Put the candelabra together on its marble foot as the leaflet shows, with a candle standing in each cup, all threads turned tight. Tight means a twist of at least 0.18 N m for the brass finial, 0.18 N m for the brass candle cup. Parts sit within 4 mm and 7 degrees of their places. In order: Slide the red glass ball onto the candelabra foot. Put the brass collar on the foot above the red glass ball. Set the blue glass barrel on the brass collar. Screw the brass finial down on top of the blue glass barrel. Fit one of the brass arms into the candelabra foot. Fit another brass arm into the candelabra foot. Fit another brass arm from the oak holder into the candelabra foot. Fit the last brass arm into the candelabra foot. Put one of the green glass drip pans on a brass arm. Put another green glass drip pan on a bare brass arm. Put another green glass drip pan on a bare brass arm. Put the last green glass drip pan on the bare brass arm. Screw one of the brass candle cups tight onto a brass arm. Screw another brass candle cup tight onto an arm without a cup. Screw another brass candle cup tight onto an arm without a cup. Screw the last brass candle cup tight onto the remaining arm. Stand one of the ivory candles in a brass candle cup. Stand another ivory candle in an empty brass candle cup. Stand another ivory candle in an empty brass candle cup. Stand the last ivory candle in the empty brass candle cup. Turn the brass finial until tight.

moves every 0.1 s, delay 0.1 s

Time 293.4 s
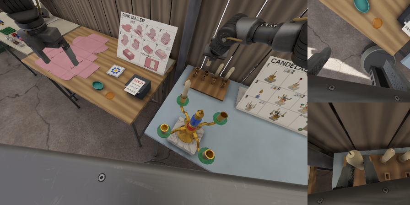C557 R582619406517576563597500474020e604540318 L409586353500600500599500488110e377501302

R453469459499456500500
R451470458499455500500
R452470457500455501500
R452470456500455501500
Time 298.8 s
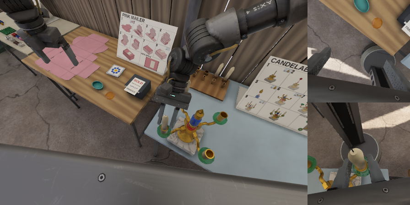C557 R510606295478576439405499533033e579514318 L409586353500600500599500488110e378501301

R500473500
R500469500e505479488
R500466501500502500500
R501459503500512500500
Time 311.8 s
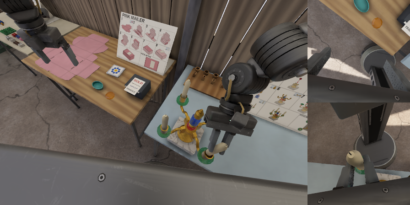C557 R547602273485580442403500524020e615514304 L409586353500600500599500488110e377501302

R502506501
hold
hold
hold
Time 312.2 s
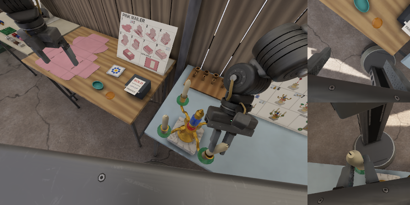C557 R547602273484580441403499524020e616515304 L409586353500600500599500488110e378501302

R501498501
R502491501
R507482504e505484486
R512478508e511482481
R520485514e514488481
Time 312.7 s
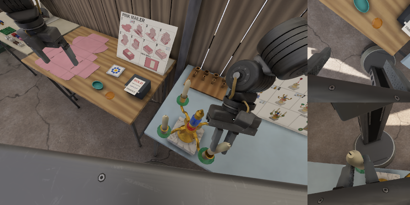C557 R549597273485580442403499525020e618510299 L409586353500600500599500488110e377501301

R525495518
R523502517
R516504512
R508503506
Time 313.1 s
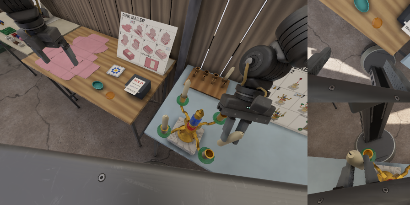C557 R557595279484580442403499525020e622509295 L409586353500600500599500488110e377501301

hold
hold
hold
hold
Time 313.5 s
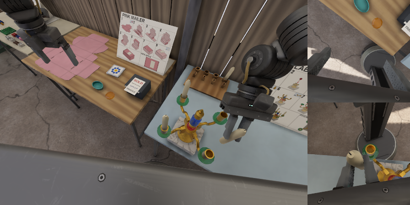C557 R558596280485580442403499524020e623509295 L409586353500600500599500488110e378501302

R490502493
R480504486
R474507481
R475509482
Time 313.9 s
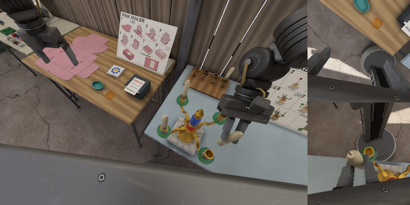C557 R554597277485580442403499524020e619511299 L409586353500600500599500488110e377501302

R482511487
R490512492e490507511
R496511497
R499510499
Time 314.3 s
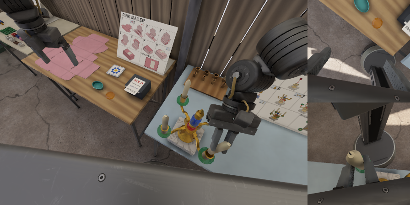C557 R548601273485580442403499524020e615513303 L409586353500600500599500488110e378501301

hold
hold
R500506501
hold
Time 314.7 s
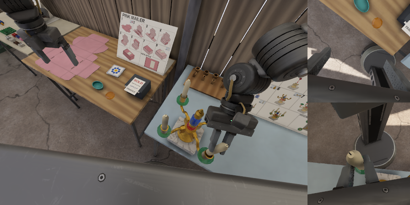C557 R547602273485580442403499524020e615514304 L409586353500600500599500488110e378501302

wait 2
R500505502
hold
R499505502
hold
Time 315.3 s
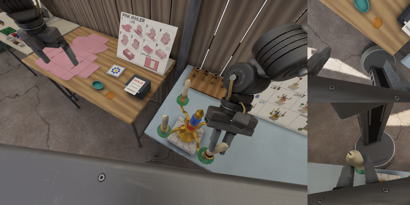C557 R547602273485579441403499524020e615514304 L409586353500600500599500488110e378501302

R499505501
R499505500
R499505499
R500505499
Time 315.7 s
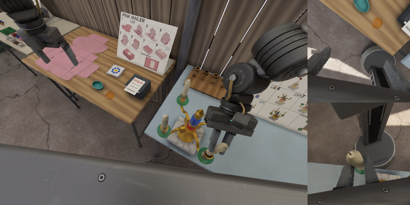C557 R547602272485580442403500524020e615514304 L409586353500600500599500488110e378501302

R501505499
R502505499
R503505500
hold
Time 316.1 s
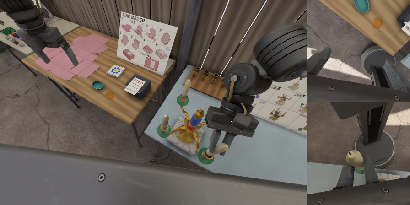C557 R547602272484580442403499524020e616514304 L409586353500600500599500488110e378501302

R503505501
R503505502
R502505503
R501505503
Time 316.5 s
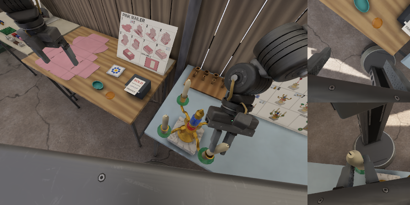C557 R548602273484579441403498524020e616514304 L409586353500600500599500488110e378501302

R499505503
R498505503
R497505502
R497505501
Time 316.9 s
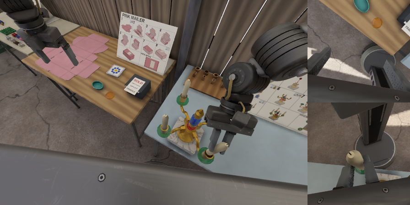C557 R547601273485579441403500524020e615514305 L409586353500600500599500488110e377501302

R497505500
R499506500
R501506500
hold
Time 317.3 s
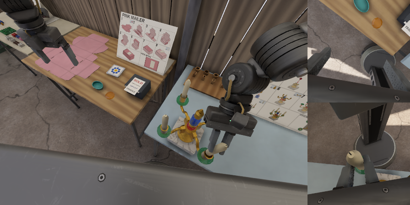C557 R547602273485580442403499524020e615514304 L409586353500600500599500488110e378501302

hold
hold
R501499501
R502491501
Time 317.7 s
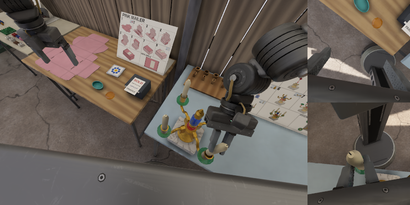C557 R547601273484580442403499524020e615514304 L409586353500600500599500488110e378501302

R507482504e507485486
R513478508e512482480
R521485514
R525495518
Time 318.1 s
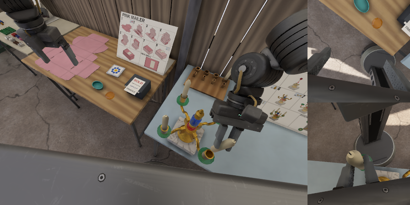C557 R551595275485580443403499525020e620509298 L409586353500600500599500488110e378501302

R523502517
R516504512
R508503506
hold
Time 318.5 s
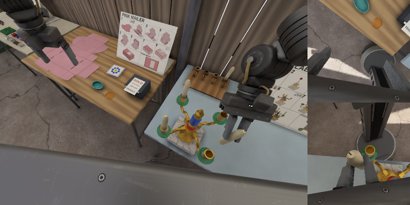C557 R558596280484580442403499525020e623510295 L409586353500600500599500488110e377501301

hold
hold
hold
R490502493
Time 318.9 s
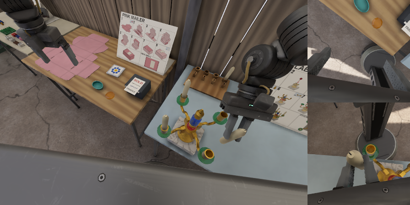C557 R558596280485580442403499524020e623510295 L409586353500600500599500488110e377501301

R480504485499500500500
R474508480
R475510482e483506518
R481511487
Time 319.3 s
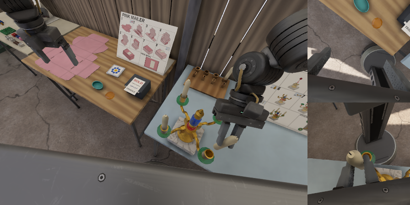C557 R550598274485580442403500524020e618512301 L409586353500600500599500488110e378501302

R489511492
R496511497
R499510499
R500507500
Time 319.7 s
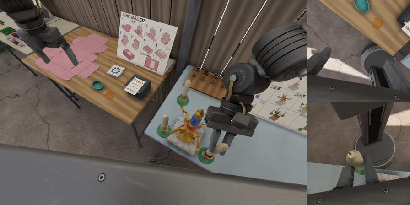C557 R547602272485579441403499524020e615514304 L409586353500600500599500488110e378501302

hold
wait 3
R500505502
hold
hold
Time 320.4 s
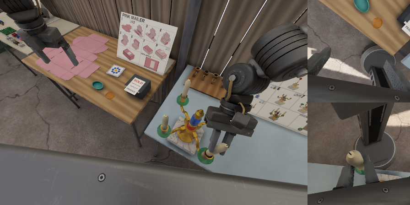C557 R547602273485579441403500524020e615515305 L409586353500600500599500488110e378501302

R499505502
R499505501
hold
R499505500
R499505499
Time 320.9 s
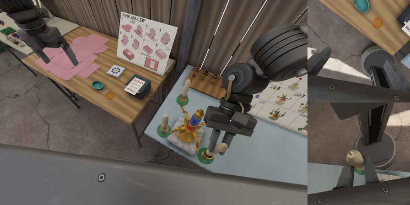C557 R547602272485579441403500524020e615514305 L409586353500600500599500488110e378501302

R500505499
R501505499
R502505499
R503505500
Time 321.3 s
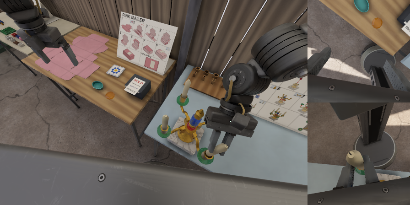C557 R547602272485580441403499524020e615514304 L409586353500600500599500488110e378501302

hold
R503505501
R503505502
R502505503
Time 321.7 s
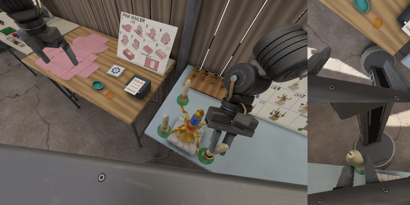C557 R548602272484579441403499524020e616515304 L409586353500600500599500488110e378501302

R500505503
R499505503
R498505503
R497505502
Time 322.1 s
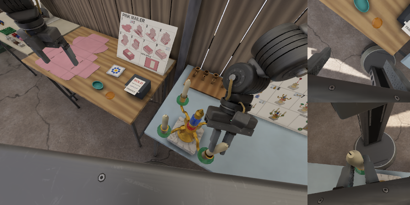C557 R547602273485579440403500524020e615515305 L409586353500600500599500488110e378501302

R497505501
R497505500
R499506500
R501506500
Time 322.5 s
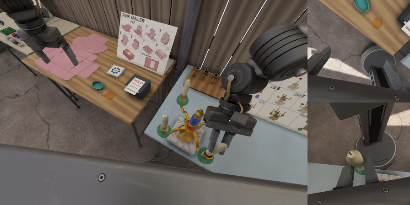C557 R547602272486579441403501524020e614515305 L409586353500600500599500488110e377501302

hold
hold
R501506501
hold
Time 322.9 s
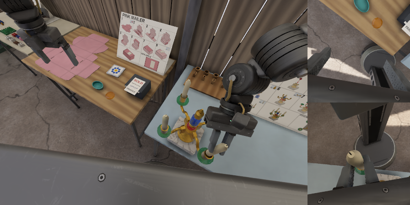C557 R547602272485579441403499524020e615515305 L409586353500600500599500488110e378501302

hold
R501499501
R502491502e502490493
R507483504e507484486
R513478508
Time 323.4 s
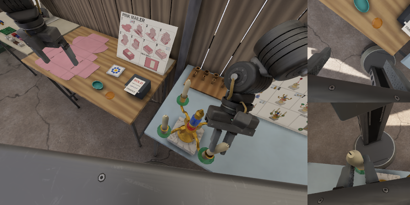C557 R548599273485580442403499524020e616512301 L409586353500600500599500488110e377501301

R521485514
R526494518
R523502516
R516503512
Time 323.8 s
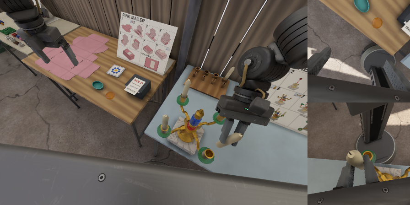C557 R556595279484580441403499525020e622510296 L409586353500600500599500488110e377501302

R508503506
hold
hold
hold
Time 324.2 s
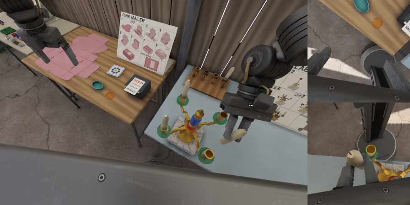C557 R558596280485580442403499524020e623510295 L409586353500600500599500488110e378501302

hold
R490502493
R480504486499500501500
R473507481e484505516
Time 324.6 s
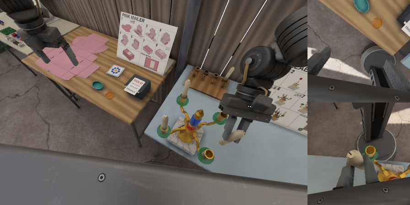C557 R555597278485580441403499524020e621511297 L409586353500600500599500488110e377501301

R475510482498500501500
R482511487
R489511492
R496511497
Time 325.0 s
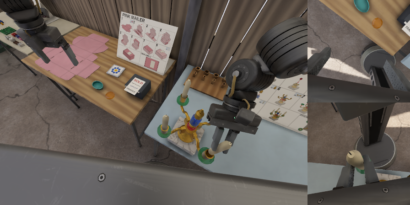C557 R548600272484578440403499524020e616514303 L409586353500600500599500488110e378501301

R499510499
R500506500
R500503501
hold
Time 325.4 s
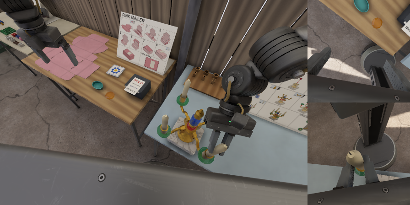C557 R547603272484578440403499524020e615516305 L409586353500600500599500488110e377501302

hold
hold
R500505501
R500510501
R500512501
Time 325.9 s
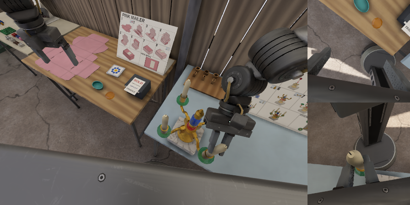C557 R547605272484578440403499524020e615518306 L409586353500600500599500488110e377501302

R500510502
hold
hold
hold
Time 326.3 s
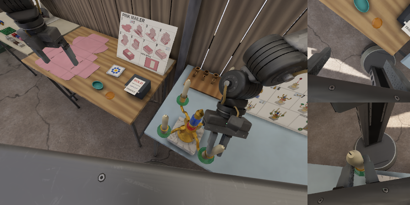C557 R547607272484578439403499524020e615520307 L409586353500600500599500488110e378501302

hold
R500503502501500500513
hold
hold
R500501500
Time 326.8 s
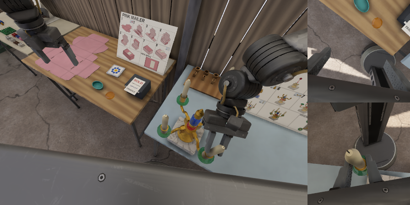C557 R547608273484578440403499524033e614520307 L409586353500600500599500488110e377501301

R500498499
R500492499
R500486499
R500479500e503481489
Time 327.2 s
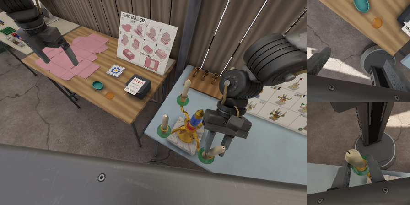C557 R547605273484578440403499524033e615518306 L409586353500600500599500488110e378501302

R500474500
R500469500
R501468502500503500500
R506472514501514499500
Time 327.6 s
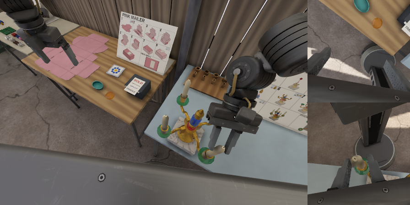C557 R547594273484579440403499525033e618510300 L409586353500600500599500488110e378501301

R513480530501528499506e541498461
R520492545502538499500e549510457
R525504553502543499500e546520460
R526512556502544498500e541524465
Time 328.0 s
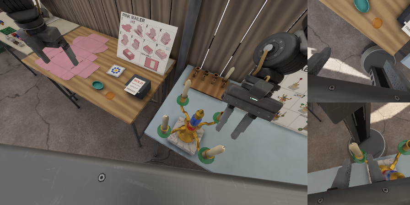C557 R553590287462580454423499563039e634512285 L409586353500600500599500488110e377501302

R526515558502545498500e534525469
R526517558501545497500e527523474
R528518558501545497500
R530518558501545497500
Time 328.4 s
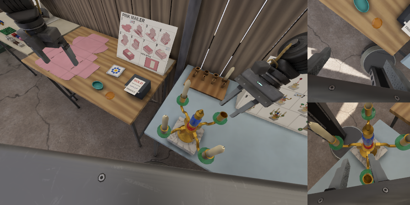C557 R564595309445582483471500596039e645521275 L409586353500600500599500488110e378501302

R530518558501545497500
R530518558500545497500
R531518558500545496500e503508500
R532517558500545496500
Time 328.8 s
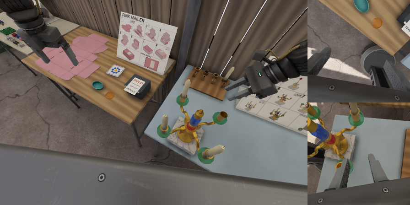C557 R575602331448584516530501596039e649528271 L409586353500600500599500488110e377501302

R533517557499545497500
R534517556499546497500
R535518556499546497500
R535518555499545497500
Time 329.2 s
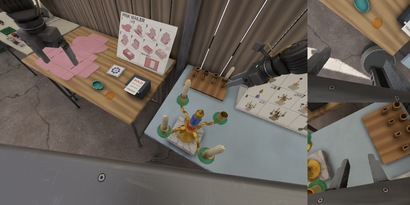C557 R588608352468586539578500563039e646530277 L409586353500600500599500488110e377501302

R534518555498545498500e480509536
R534517554498545499500e474509541
R534517553498546499500e468507544
R534517551498545499500
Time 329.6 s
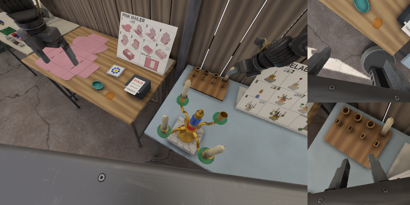C557 R602615373495588547600501508039e637533291 L409586353500600500599500488110e377501301

R533518550498545499500
R532518549498544500500
R530517545498541500500
R524513537498534500500
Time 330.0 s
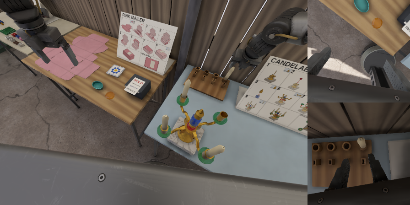C557 R615621391520590539588501453039e620538309 L409586353500600500599500488110e378501301

R516510527499525500500
R507505515500514500500
hold
R499500501500501499500
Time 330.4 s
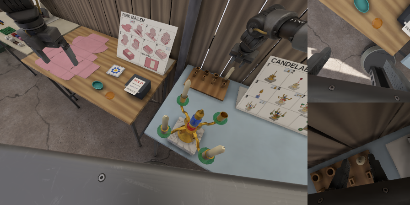C557 R620624398528590533575501434039e608544317 L409586353500600500599500488110e378501301

hold
hold
hold
R500513500
